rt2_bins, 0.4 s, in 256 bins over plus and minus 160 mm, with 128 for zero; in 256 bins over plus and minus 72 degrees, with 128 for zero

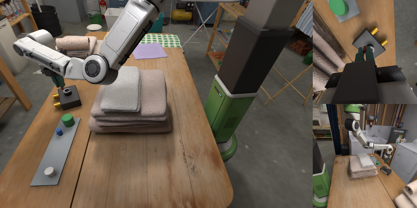R 807 -104 154, 0 1 -100, 97 -26 0, 11. Base. Camera 464 635 693, -15 -71 -69, -99 16 5

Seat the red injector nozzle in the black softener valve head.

0 130 94 114 128 128 128 232 128 128 128
